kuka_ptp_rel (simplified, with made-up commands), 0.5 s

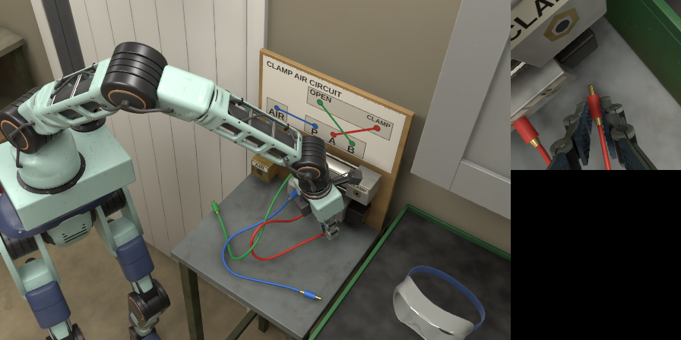R joints -23 49 27 84 -12 39 -35, 463 459 55, 1 29 -96, 99 -11 -2, 13. Torso joints 420. Base. Camera 1011 -149 1075, -56 41 -72, 58 81 1

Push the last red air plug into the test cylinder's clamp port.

PTP_REL {A1 9.63, A2 0.13, A3 12.36, A4 -11.43, A5 1.64, A6 17.21, A7 -25.03}
GRIP(0.0)
